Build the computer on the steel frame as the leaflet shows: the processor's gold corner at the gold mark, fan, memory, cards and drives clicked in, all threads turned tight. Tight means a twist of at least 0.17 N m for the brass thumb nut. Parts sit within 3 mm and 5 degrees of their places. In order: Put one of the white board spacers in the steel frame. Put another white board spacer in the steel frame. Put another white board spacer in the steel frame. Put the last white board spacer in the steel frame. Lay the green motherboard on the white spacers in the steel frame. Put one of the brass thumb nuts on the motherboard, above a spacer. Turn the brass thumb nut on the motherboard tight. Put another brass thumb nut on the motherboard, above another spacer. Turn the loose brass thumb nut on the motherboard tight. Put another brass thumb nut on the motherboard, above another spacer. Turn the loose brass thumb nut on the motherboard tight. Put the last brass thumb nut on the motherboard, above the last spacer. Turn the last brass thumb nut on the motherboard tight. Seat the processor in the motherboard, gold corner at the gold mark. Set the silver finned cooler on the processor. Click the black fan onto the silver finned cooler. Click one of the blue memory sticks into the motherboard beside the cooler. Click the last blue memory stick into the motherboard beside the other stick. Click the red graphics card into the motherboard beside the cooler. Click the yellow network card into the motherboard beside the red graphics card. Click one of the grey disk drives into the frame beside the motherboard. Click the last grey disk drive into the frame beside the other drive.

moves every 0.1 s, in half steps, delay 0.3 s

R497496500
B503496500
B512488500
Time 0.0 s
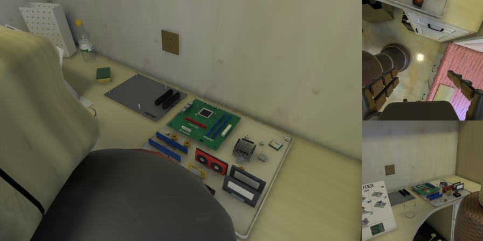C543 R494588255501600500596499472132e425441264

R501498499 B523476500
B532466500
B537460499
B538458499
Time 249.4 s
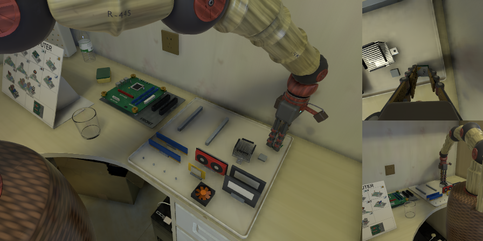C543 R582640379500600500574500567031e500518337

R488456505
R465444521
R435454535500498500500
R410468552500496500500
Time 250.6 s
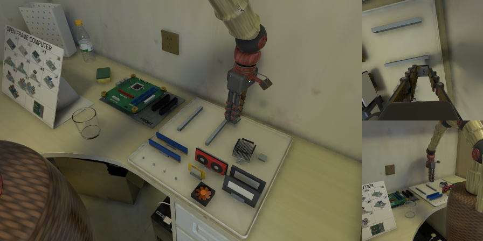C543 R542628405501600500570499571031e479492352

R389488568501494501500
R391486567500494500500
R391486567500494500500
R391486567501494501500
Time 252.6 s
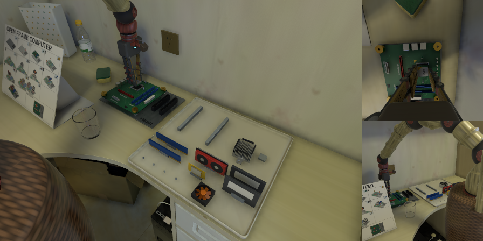C543 R448632464500600499559500581031e429495385

hold
hold
hold
R503498497
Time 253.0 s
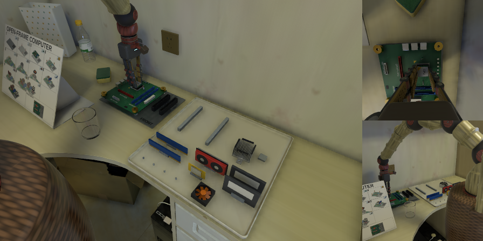C543 R449633464500600500559500581031e429495385

R506498497
hold
hold
hold
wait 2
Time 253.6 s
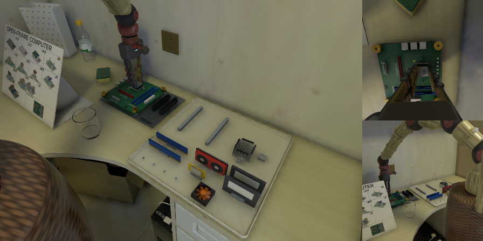C543 R449633464500600500559500581031e429496385

hold
R500498497
R499500496503500500500
R499500496
R499500496
R500502497
R500506497
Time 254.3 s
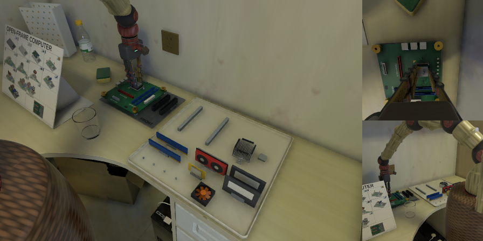C543 R449634463500600501559499581031e429495385

R501506499
R500502497
hold
hold
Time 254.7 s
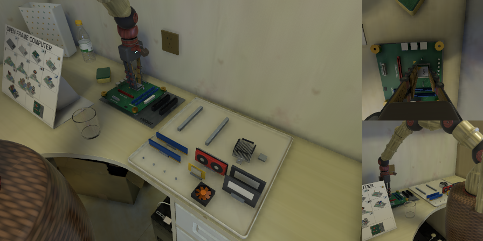C543 R449635463500600501559500581031e429496385

hold
R501498499500502500510
R501498499500502500507
hold
hold
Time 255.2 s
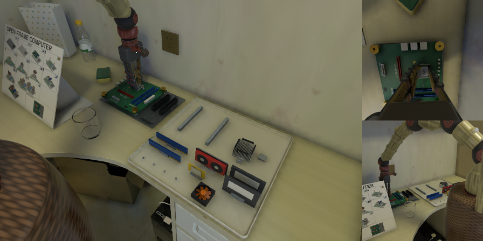C543 R449635463500600501559499581031e429497385

hold
hold
hold
hold
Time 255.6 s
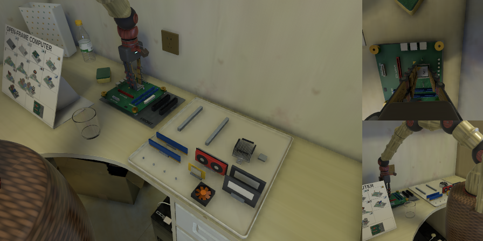C543 R449635464500600501560499580038e429497386

R502478493
R508458488501502501534
R528448474503508500500
R549458453500514500500
R570472434499522501500
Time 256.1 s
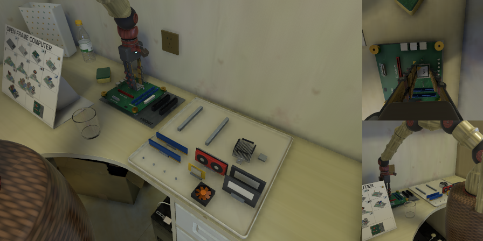C543 R449633463500600501560499580038e429493384

R586486422499528501500
R592494417500532500500
R590492415499536499500
R589492414499538499500
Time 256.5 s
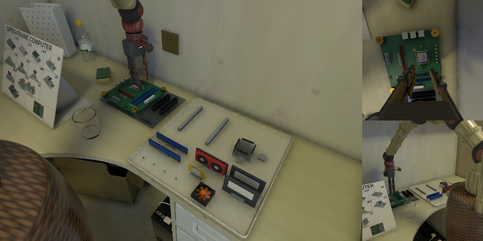C543 R458626455500600501567499574044e434487379

R592490414499540499500
R592492414497542500500
R592492417497544500500
R590494415499544499500
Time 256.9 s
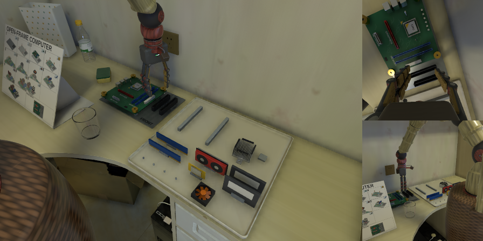C543 R479625435500600502585499552072e447480368

R589492416499546499500
R588492415499546499500
R588492415499544499500
R589492416499544499500
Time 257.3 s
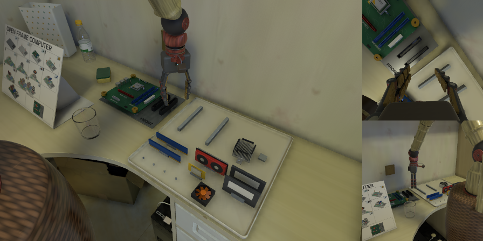C543 R499624418500600501597500522072e458477358

R589492416499542499500
R589492416499540499500
R589492416500538500500
R586492419500536500500
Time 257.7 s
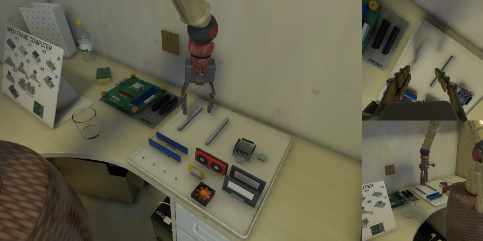C543 R518624400500600501599500490072e469477348

R582492423499532499500
R573492431499526499500
R564496439499520499500
R548508451499514499500
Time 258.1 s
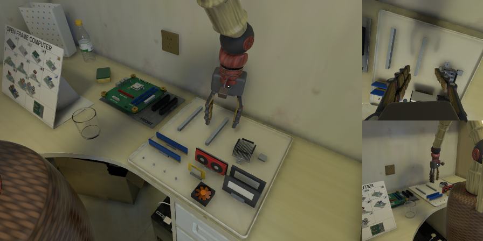C543 R537623383499600501593501463072e478479338

R536518465499510499500
R519524480499506499500
R506522492
R499512499
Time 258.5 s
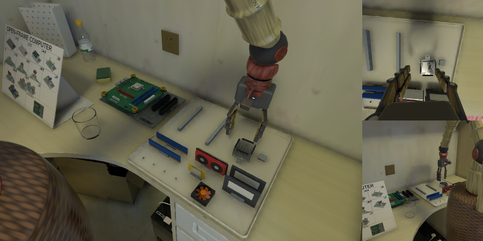C543 R550624371499600501587501451072e485482333

hold
hold
hold
hold
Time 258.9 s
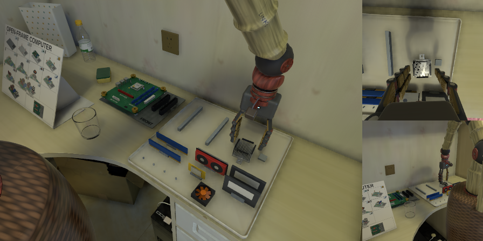C543 R552628370500600500586500449072e486485333

hold
R496496498
R494496500
hold
hold
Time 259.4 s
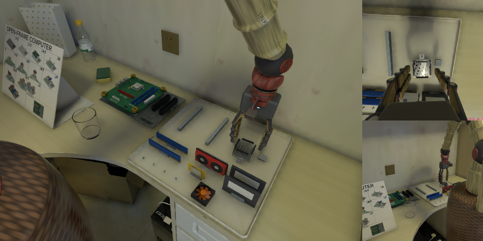C543 R552628370500600500586500449072e486485333

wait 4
R496506498500502500500
R497518500
R497526500
R499524499
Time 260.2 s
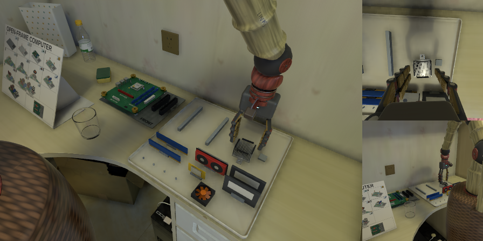C543 R552628370500600500586500449072e486485333

R496520498
R496512498500500500482
R497504500
R499502499
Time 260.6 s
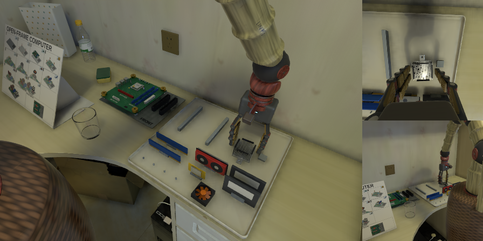C543 R552634370500600500586500449072e488489334

hold
hold
hold
hold
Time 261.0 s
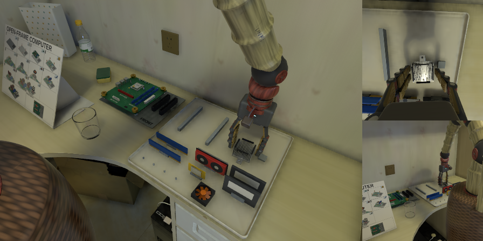C543 R552636370499600500586500449072e488491335

hold
hold
R494476500501498499494
R488456505
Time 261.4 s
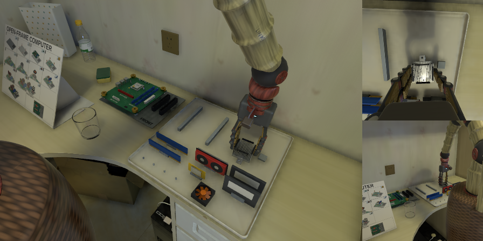C543 R552636370499600500586500449059e488491335

R472446523499492499500
R448454541499486501500
R428468563500478500500
R416480577500472500500
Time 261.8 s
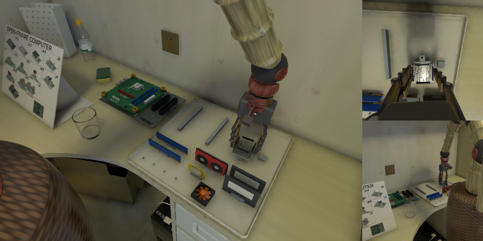C543 R550631371500600501586500450059e485485335

R408488581499468501500
R408486581500464500500
R407486579501462501500
R407486582501458501500
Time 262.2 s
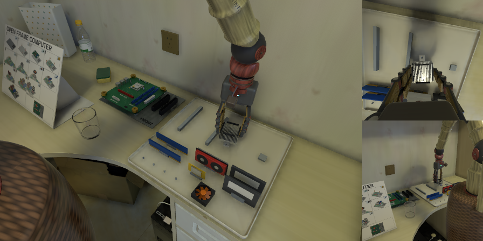C543 R535626385501600500594499465059e475480343

R407488582501456501500
R407488582501456501500
R407486582501456501500
R407486582501456501500
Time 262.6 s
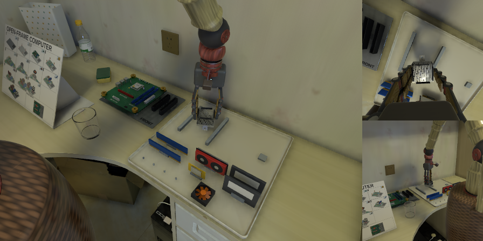C543 R516624402501600499600499493059e464477353

R407486582500454500500
R408486581500454500500
R408486581501456501500
R408486583501458501500
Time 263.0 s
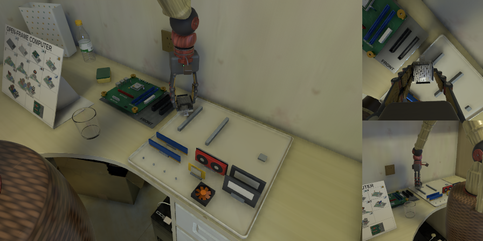C543 R497622420501600499597500526059e453477362

R407488582501460501500
R408488581501462501500
R411488578501464501500
R416486577501468501500
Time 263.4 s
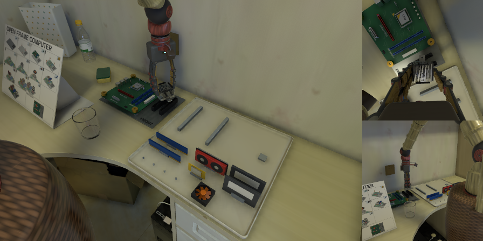C543 R477620437501600499584500555059e442479370

R423490567500474500500
R435492559503480500500
R450506543503486500500
R466518531501490501500
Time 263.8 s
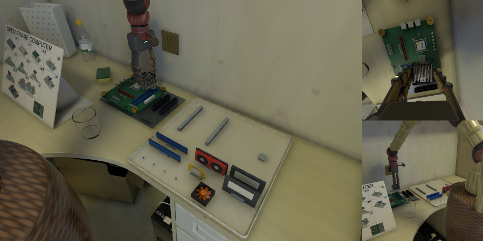C543 R459618454501600499568500574059e432483378

R482526516
R494524505501498501500
R501512499
hold
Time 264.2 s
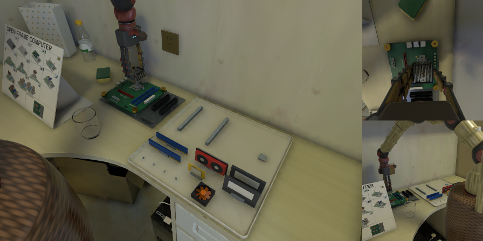C543 R448621463501600499560500580059e428488383

hold
hold
hold
hold
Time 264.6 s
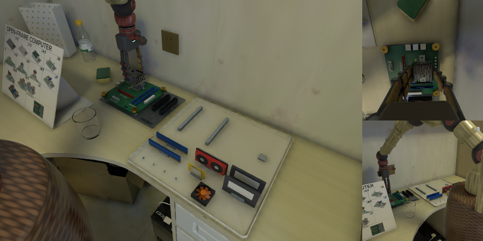C543 R448624464501600500560500580059e428489383

R503496497
R504496496
hold
hold
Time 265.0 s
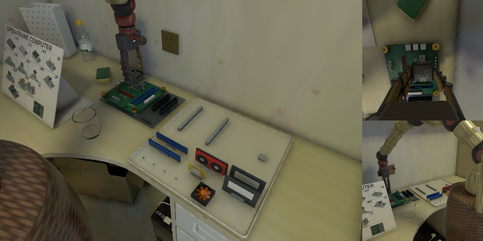C543 R448624464501600499560500580059e428490383

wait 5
R500498497500498500500
R500500497
R500500497
R500500497
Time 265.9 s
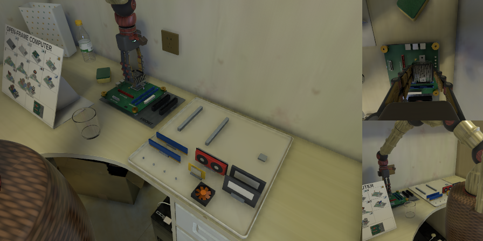C543 R449624464501600499560500580059e428490383

R502504496
R502508496
R500508497
R500508497
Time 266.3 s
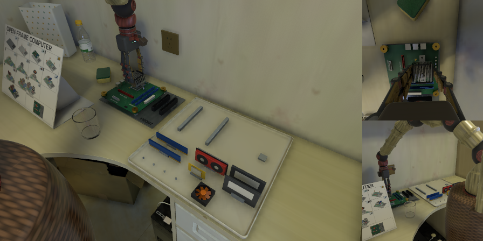C543 R448625464501600499559500581059e428491383

R500508497
R502508496
R502506496
R502502496
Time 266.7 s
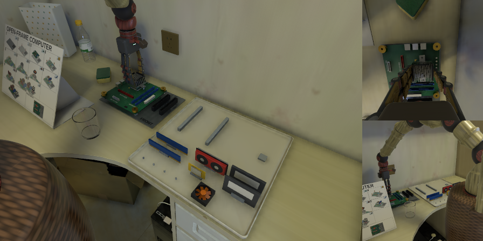C543 R448628464501600499559500581059e428492384

R501498499
hold
hold
R500498497500500500510
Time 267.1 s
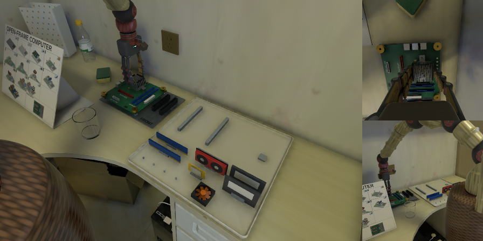C543 R449630463501600499559500581059e428493384

R500498497500500500509
hold
hold
hold
hold
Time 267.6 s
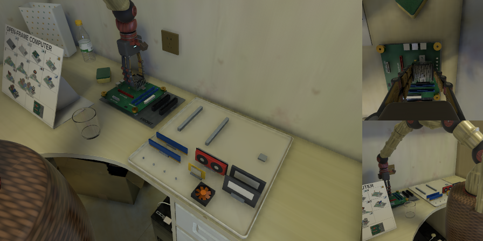C543 R449630464501600499559500581060e428493385

hold
hold
R503476497
R503454494500500500494
R509430481
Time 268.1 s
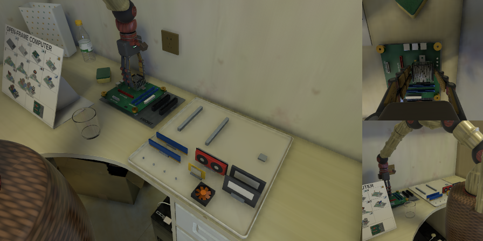C543 R448630464501600499559500581068e428493385

R519428458
R536446429
R549474402
R556494387499502501500
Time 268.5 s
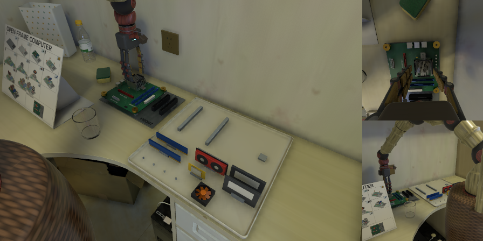C543 R450618460501600499559500581062e428483380

R559500387
R558504385
R555504385
R555504385
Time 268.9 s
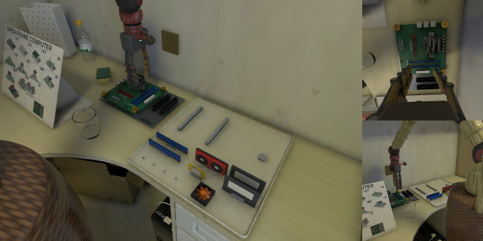C543 R462616438501600500560500580062e435472368

R555504385500502500500
R555504385
R556502387
R556504387
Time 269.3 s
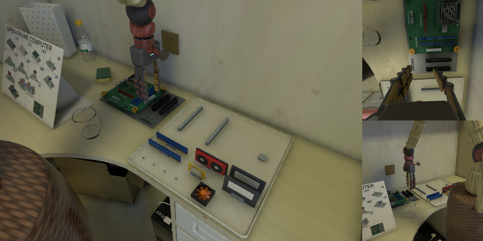C543 R472617418500600500560500580062e440467360

R555504388
R554504386
R555504388499502499500
R555504388
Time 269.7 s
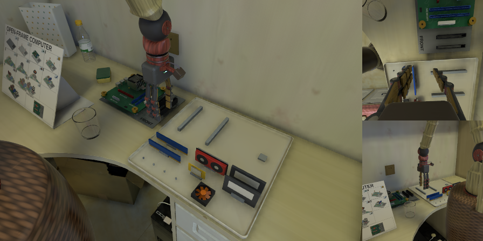C543 R485619391500600501560500580062e450462345

R555504388
R554504386
R555504388
R555504391499502499500
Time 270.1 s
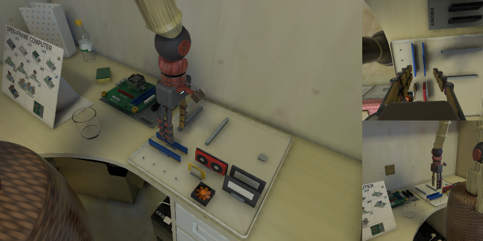C543 R497620367500600501561499579062e458460333

R552506396
R545512407
R538522423497500500500
R525536447
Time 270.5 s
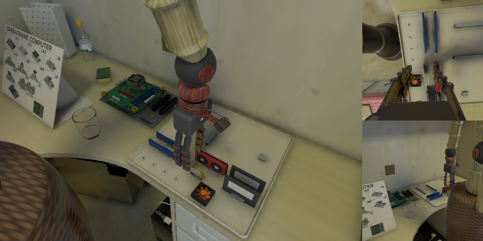C543 R508622347500600501561499579062e464460324

R516544470
R505542487499500499500
R500530494
R499514499
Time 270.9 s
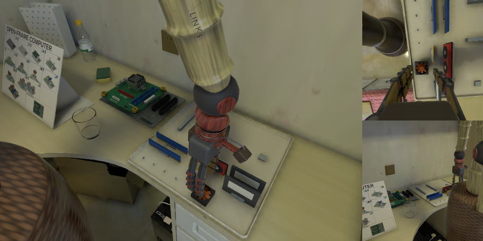C543 R515629332500600500561500579062e473466315

hold
hold
hold
hold
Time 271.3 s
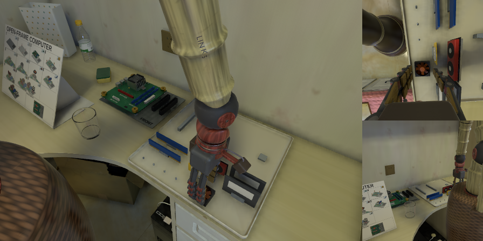C543 R515634332500600500562500579062e475469316

hold
R494496500
hold
hold
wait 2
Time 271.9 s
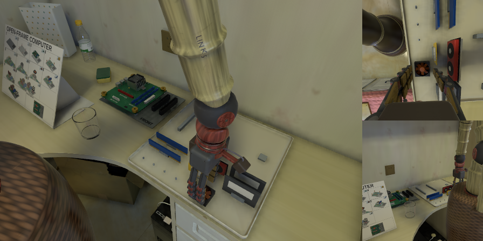C543 R515634332500600500562500579062e475469316

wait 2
R499510499
R499522499
R496524498
R499516499500500500460
R496508498500500500460
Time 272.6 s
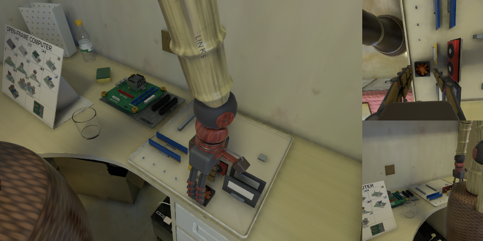C543 R515636332500600500562500579062e477471317

R499502499501500499460
R499498499
hold
R497496500500500500460
